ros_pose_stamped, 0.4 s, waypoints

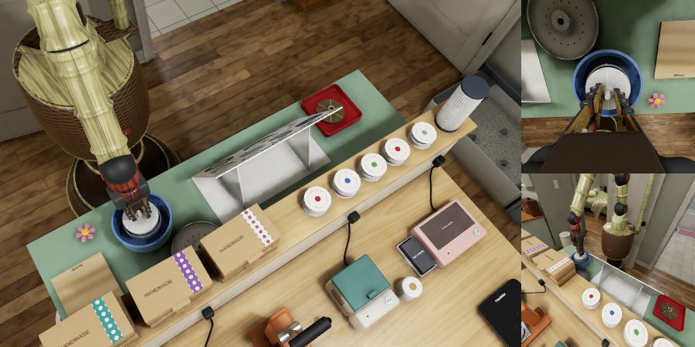R 509 -128 915, 1 0 -100, -12 -99 0, 22. Base. Camera 1018 -250 2114, -29 35 -89, 65 75 8
pose: {position: {x: 0.5092, y: -0.1281, z: 0.9147}, orientation: {x: -0.998, y: 0.059, z: -0.002, w: 0.001}}
gripper: {position: 0.0223}
base: {forward: 0.0000, left: 0.0000, turn_left: 0.000}

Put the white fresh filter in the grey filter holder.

pose: {position: {x: 0.5093, y: -0.1282, z: 0.8880}, orientation: {x: -0.998, y: 0.061, z: -0.004, w: 0.000}}
gripper: {position: 0.0364}
base: {forward: 0.0000, left: 0.0004, turn_left: 0.000}
